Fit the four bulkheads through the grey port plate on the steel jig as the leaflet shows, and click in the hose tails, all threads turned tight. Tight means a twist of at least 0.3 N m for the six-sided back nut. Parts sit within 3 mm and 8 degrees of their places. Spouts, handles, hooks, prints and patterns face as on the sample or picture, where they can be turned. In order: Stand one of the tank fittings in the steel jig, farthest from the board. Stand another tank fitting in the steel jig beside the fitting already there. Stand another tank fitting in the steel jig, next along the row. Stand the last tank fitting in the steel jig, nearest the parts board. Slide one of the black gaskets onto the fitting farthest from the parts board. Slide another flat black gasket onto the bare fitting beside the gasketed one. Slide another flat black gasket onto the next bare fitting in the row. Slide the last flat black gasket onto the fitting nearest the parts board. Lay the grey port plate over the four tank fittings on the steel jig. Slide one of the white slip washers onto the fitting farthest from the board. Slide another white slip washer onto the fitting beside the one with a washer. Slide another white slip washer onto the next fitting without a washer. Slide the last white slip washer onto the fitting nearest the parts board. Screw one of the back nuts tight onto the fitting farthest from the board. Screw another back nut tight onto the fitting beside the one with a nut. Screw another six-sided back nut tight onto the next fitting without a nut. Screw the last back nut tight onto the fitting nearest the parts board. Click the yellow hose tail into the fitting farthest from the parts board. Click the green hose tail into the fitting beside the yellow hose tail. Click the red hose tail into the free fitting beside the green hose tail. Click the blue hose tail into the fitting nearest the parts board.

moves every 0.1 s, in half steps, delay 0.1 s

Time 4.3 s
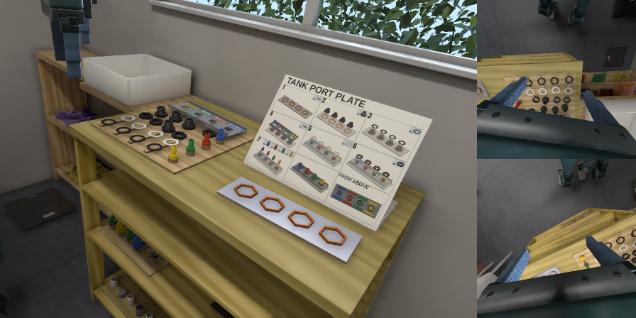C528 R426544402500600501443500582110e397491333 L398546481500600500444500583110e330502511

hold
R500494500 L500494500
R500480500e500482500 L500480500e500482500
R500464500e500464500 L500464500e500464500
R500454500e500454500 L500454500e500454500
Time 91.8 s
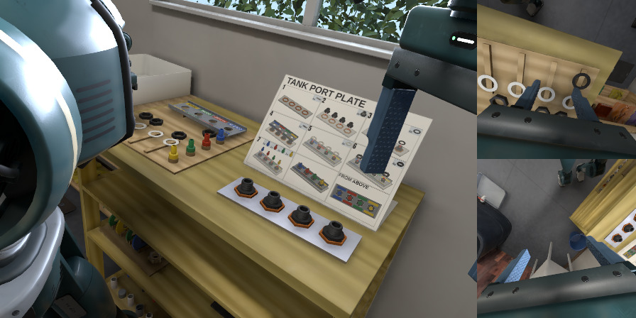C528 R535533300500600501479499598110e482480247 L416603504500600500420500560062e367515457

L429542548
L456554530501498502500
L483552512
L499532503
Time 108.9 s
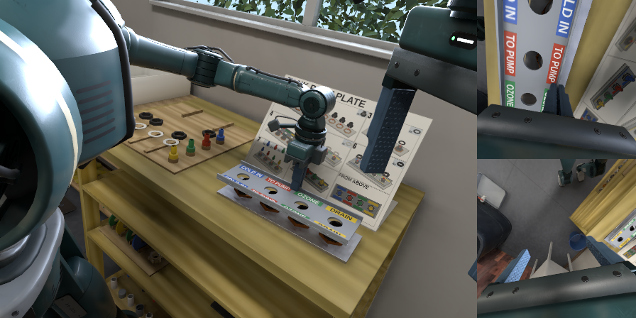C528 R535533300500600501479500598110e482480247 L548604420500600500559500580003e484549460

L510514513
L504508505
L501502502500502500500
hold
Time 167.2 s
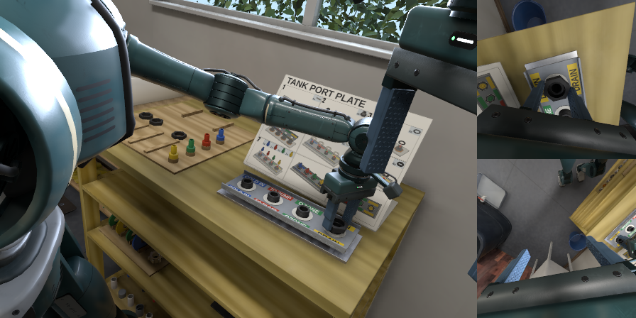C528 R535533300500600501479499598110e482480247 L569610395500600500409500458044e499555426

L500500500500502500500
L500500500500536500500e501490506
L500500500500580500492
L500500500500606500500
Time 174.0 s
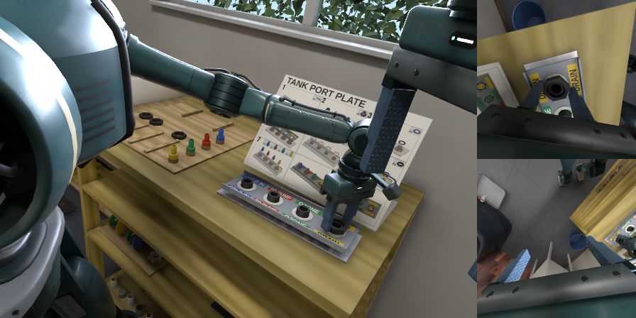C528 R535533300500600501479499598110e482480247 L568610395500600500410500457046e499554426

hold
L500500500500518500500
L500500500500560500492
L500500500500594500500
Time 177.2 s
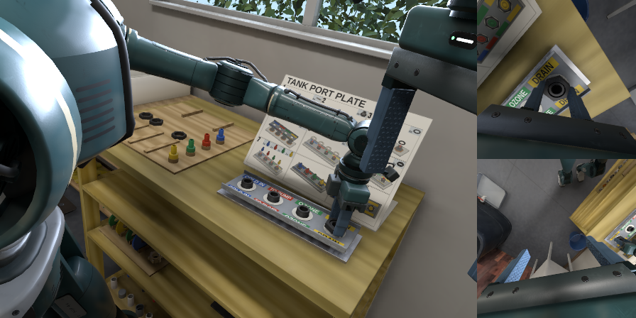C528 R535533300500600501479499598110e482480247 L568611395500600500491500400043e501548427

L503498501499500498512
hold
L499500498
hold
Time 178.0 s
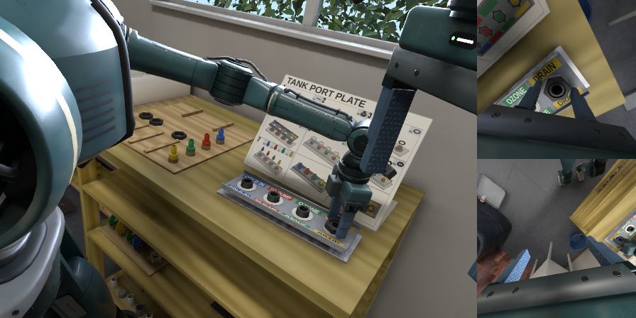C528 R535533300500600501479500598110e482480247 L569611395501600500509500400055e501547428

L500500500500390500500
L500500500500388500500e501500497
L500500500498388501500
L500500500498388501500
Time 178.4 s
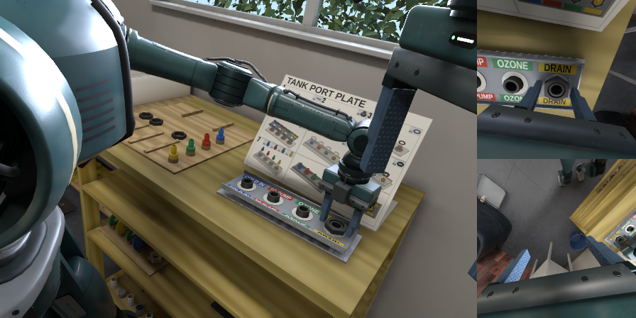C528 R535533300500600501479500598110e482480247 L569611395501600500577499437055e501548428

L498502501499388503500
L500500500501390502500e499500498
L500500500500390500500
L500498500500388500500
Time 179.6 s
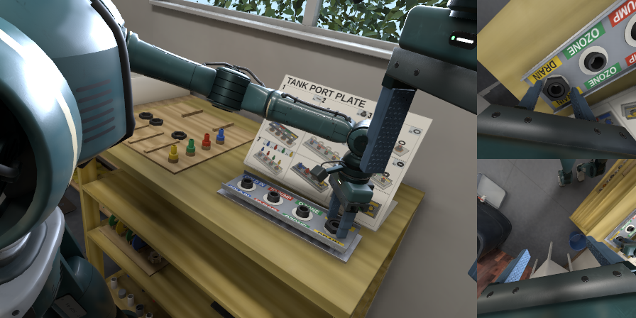C528 R535533300500600501479500598110e482480247 L569611395500600500484501599055e500551427

L500500500500388500500e500500500
L500500500500388500500
L501500502500390500500
L499500498500390500500
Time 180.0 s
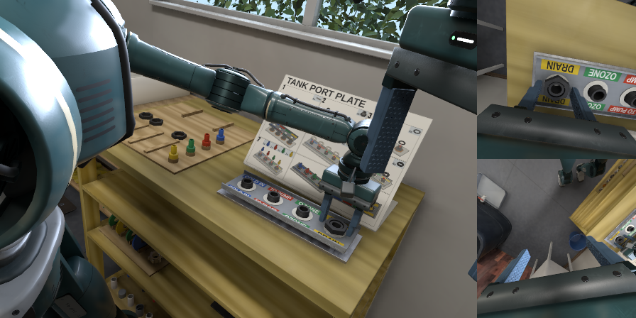C528 R535533300500600501479499598110e482480247 L569611395501600500418501557055e500552427

L498500501500388500500
L500500500500388500500
L500502500500392500500e499502498
L499502498500426500500
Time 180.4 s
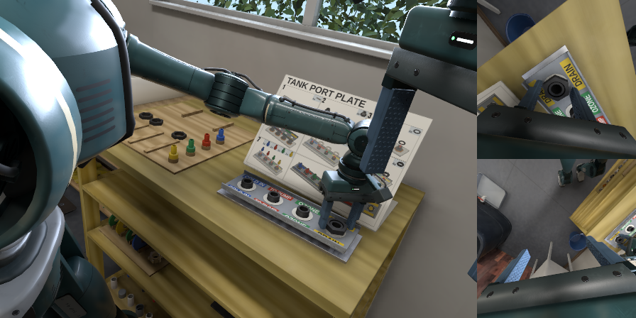C528 R535533300500600501479500598110e482480247 L569611395500600500402500480055e499554426

L500498500500468500500
hold
L500500500500500500481
hold
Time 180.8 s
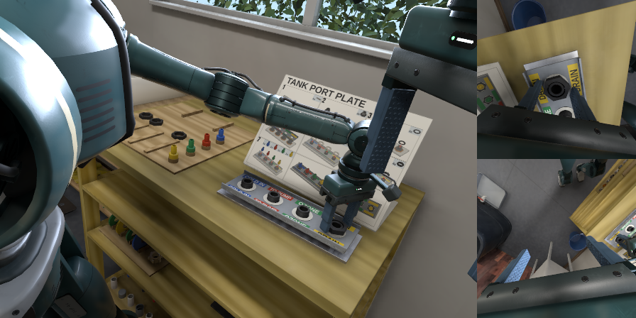C528 R535533300500600501479499598110e482480247 L568611395500600500409500457055e499554426

hold
hold
L500500500500502500500
L500500500500536500500
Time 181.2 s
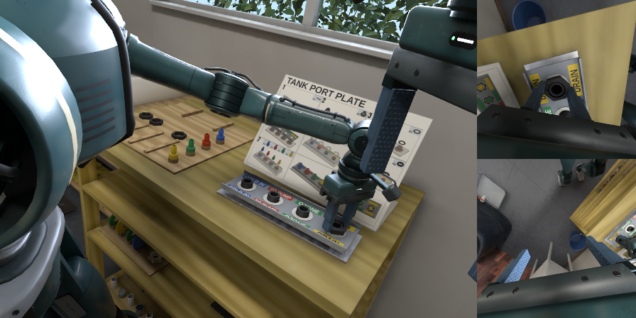C528 R535533300500600501479499598110e482480247 L569611395500600500409500458043e499554426

L500500500500580500492
L500500500500604500500
L500500500500610500500
L500500500500612500500
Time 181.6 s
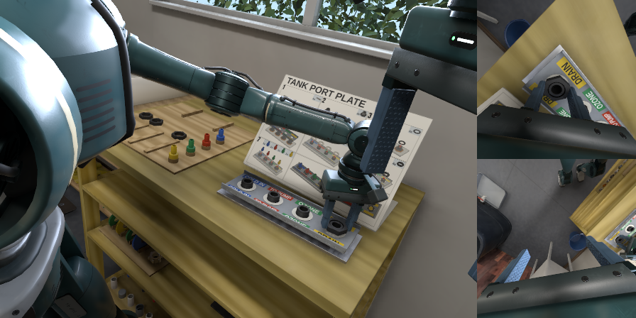C528 R535533300500600501479499598110e482480247 L569611395501600500401501513043e500554426

L497500499500612500500e502492506
L497500499500612500500
L497500499501612502500
L498500501501612502500
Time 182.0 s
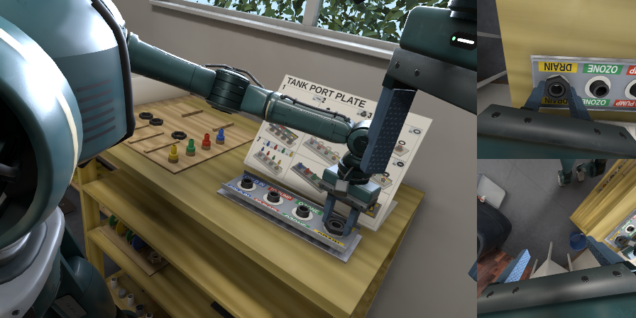C528 R535533300500600501479499598110e482480247 L569611395501600500441501581043e500552427

L498500501501612502500e503490501
L498500501501612502500
L498500501501612502500
L498500501500610500500
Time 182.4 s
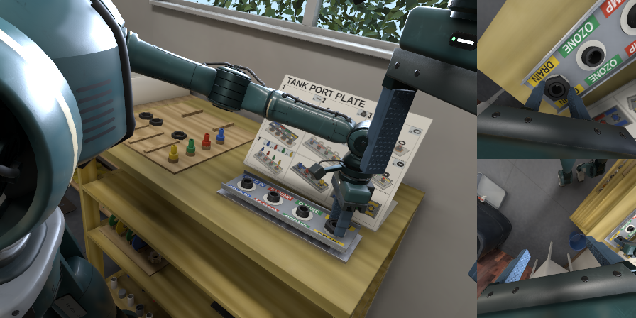C528 R535533300500600501479499598110e482480247 L569611395501600500517500599043e500551427

L498500501500612500500
L498500501500612500500e504492500
L498500501503612501500
L499500503502612499500
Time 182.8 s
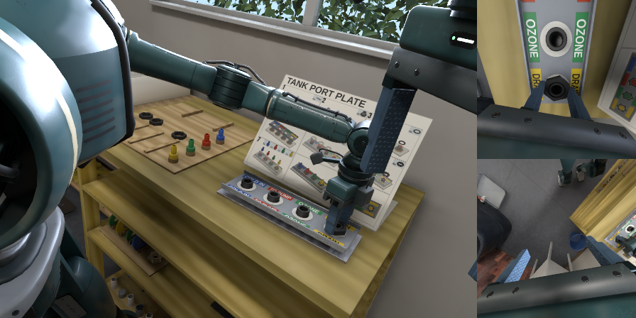C528 R535533300500600501479499598110e482480247 L569612395500600499583500556043e500550427

L499500503500612500500
L499500503500610500500
L501500502502610499500e504492498
L501500502502612499500
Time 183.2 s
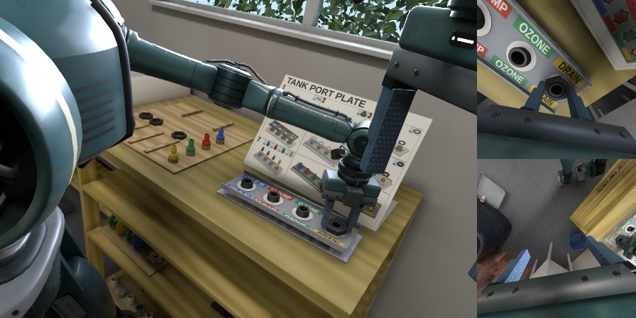C528 R535533300500600501479499598110e482480247 L568612395500600499598499480043e500549428

L501500502502612499500
L501500502502612499500
L501500502502612499500
L501500502500612500500e501490502
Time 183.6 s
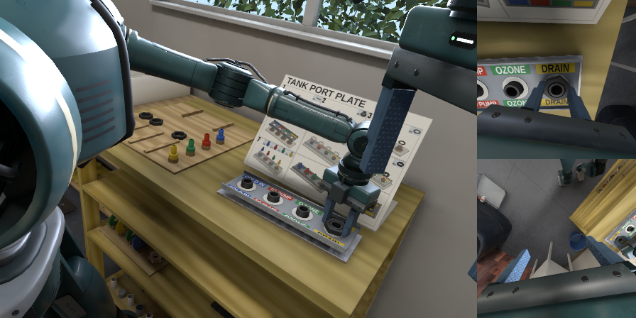C528 R535533300500600501479499598110e482480247 L568612395500600500553500415043e501548427

L501500502500608500500
L501500502499576498500
hold
hold
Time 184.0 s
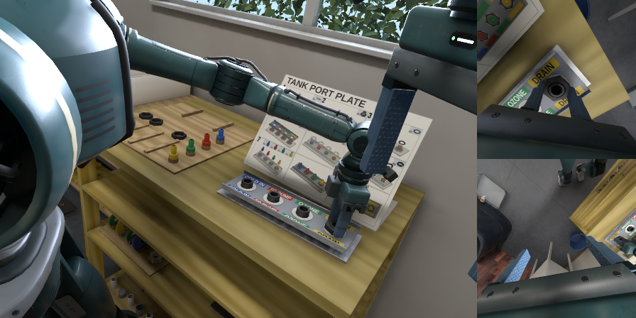C528 R535533300500600501479499598110e482480247 L568612395500600499492499400043e501547428

L502498499500500500500
hold
hold
L502500499502500499512
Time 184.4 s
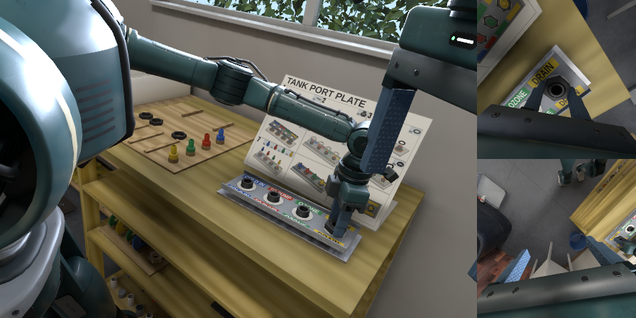C528 R535533300500600501479499598110e482480247 L568612395500600499492499400043e501547428

hold
L500500500
hold
L500500500500498500500
L500500500500464500500
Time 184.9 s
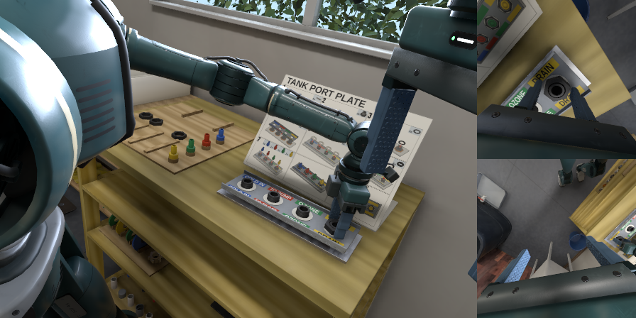C528 R535533300500600501479500598110e482480247 L569612395500600500492500400055e501547427

L500500500500422500500
L500500500498396501500
L500500500498390501500e500500500
L498502501500388500500
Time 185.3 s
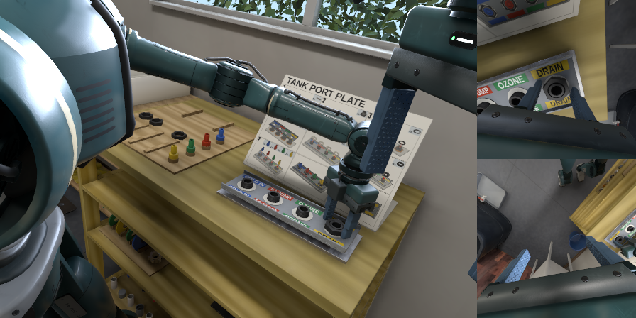C528 R535533300500600501479499598110e482480247 L569612395500600499546499411055e501548427

L498500501500388500500
L499502498500388500500
L500500500500388500500
L500500500500388500500e500500500
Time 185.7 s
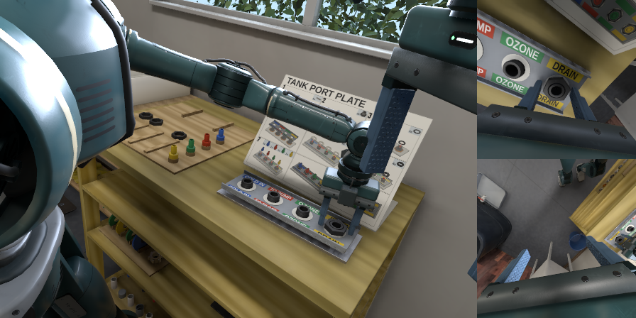C528 R535533300500600501479500598110e482480247 L569612395500600500596499472055e501549428

L500500500500390500500
L500500500500390500500
L499500498498388501500
L500500500498388501500
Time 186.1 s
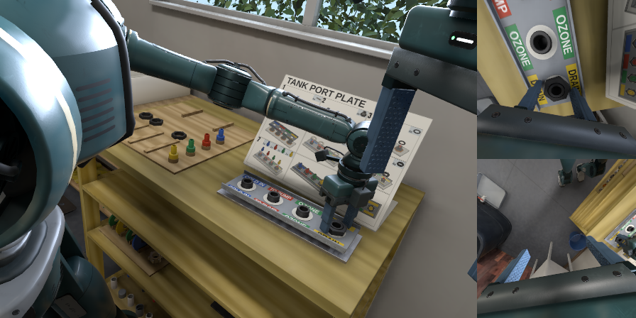C528 R535533300500600501479500598110e482480247 L569612395501600500587499550055e500550427

L500500500501388502500e500500496
L500500500501388502500
L500500500500388500500
L498502501500390500500
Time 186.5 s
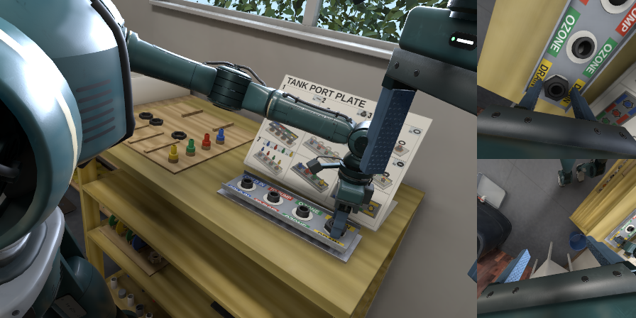C528 R535533300500600501479499598110e482480247 L569612395500600500524500597055e500550427

L501500502500390500500e498502501
L500500500500388500500
L500500500500388500500
L500500500500388500500
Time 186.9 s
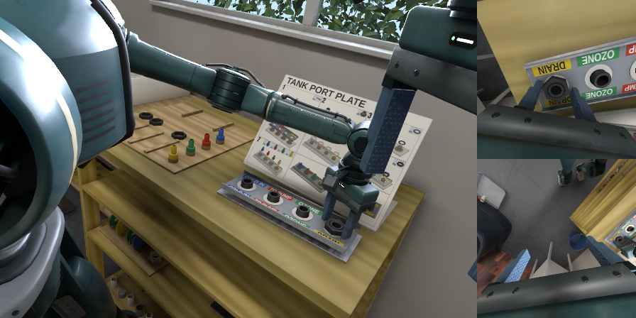C528 R535533300500600501479499598110e482480247 L569612395500600500446500584055e500552427

L500500500500388500500
L500500500500388500500e498502501
L500500500500390500500
L500500500500390500500
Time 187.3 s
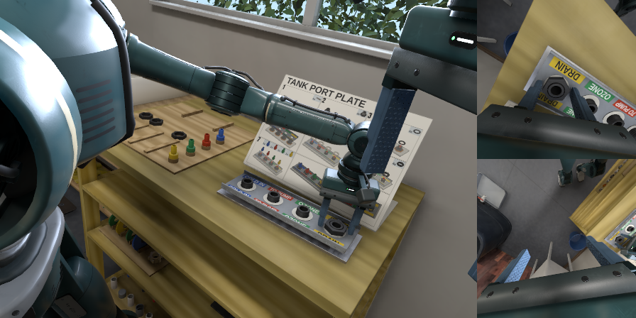C528 R535533300500600501479499598110e482480247 L569612395500600500402500520055e500553426

L500502500500392500500
L499500498500424500500
L500500500500466500500
L500500500
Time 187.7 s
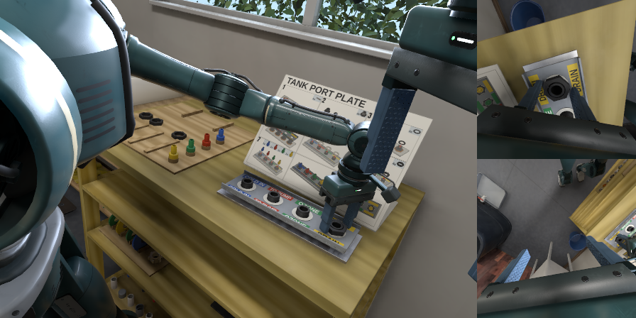C528 R535533300500600501479500598110e482480247 L569612395500600500409500458055e499555425

L500500500500500500481
hold
hold
hold
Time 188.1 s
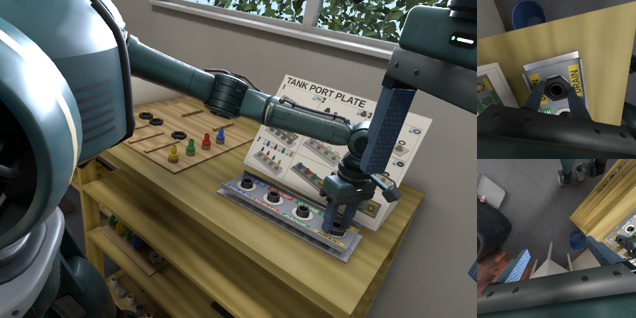C528 R535533300500600501479500598110e482480247 L569612395500600500410500457044e499555425

L500500500500504500500
L500500500500538500492
L500500500500580500500
L500500500500604500500e503488503
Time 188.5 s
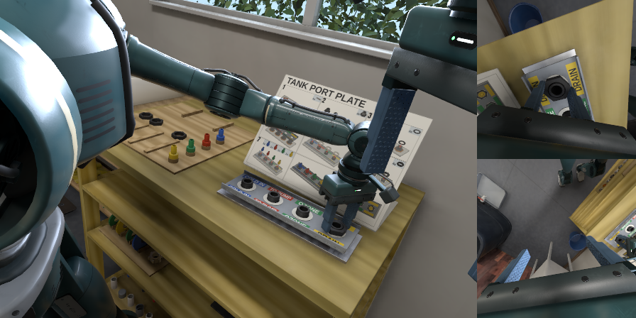C528 R535533300500600501479500598110e482480247 L569612395500600500403500474043e499555425

L500500500500610500500
L499500498500612500500
L499500498500612500500
L497500499500612500500
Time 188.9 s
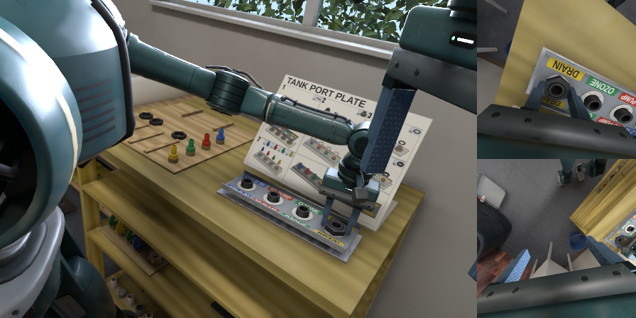C528 R535533300500600501479500598110e482480247 L569612395500600500414500551043e500553426

L498500501500612500500e502492506
L498500501500612500500
L498500501500612500500
L498500501501610502500
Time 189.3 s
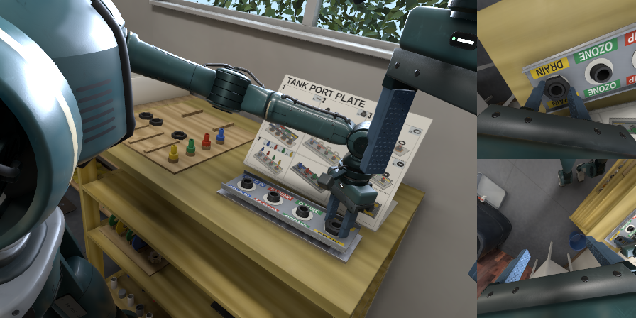C528 R535533300500600501479499598110e482480247 L569612395501600500477500597043e500552427

L498500501501610502500
L498500501501612502500e501488502
L498500501500612500500
L498500501500612500500
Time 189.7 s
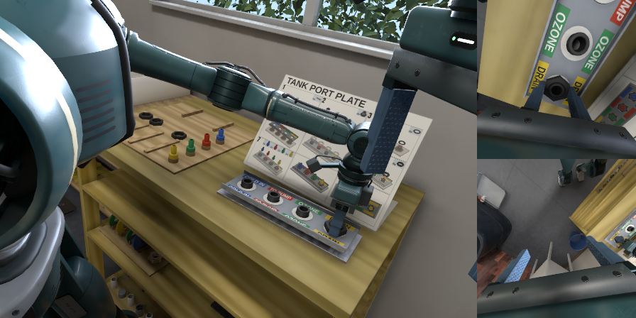C528 R535533300500600501479499598110e482480247 L569612395501600500554500584043e500551427

L498500501500612500500
L498500501501612502500
L499500503503612501500
L499500503502612499500e503490503
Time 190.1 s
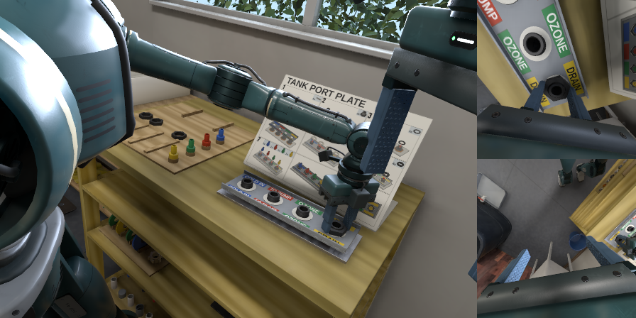C528 R535533300500600501479499598110e482480247 L569612395500600499598500519043e500550427

L499500503500612500500
L499498503500610500500
L501500502502610499500
L501500502502612499500
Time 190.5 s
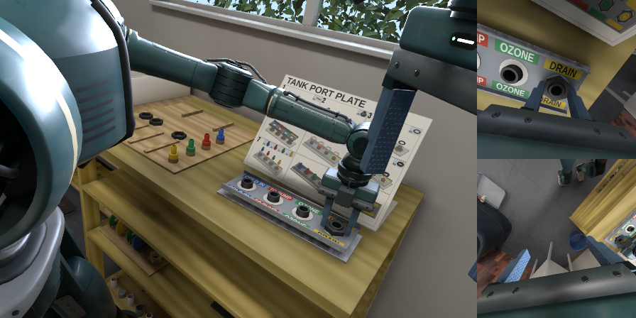C528 R535533300500600501479499598110e482480247 L568613395500600499582499443043e501549428

L501498502500612500500
L501498502500614500500e501490502
L500500500500480500500
hold
